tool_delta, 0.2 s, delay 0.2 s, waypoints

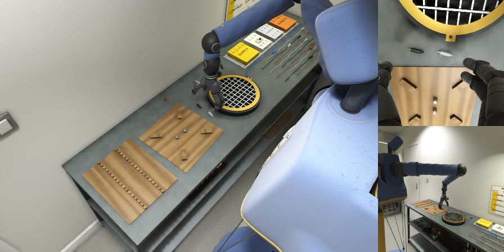R 102 1133 1042, 0 100 0, 74 0 -67, 134, tips 0 -104 169, 15 53 178, -15 53 178. Camera 1233, 0 79 62, 100 0 0

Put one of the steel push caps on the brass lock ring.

R401491504500501500483t500500500i500481500m500481500
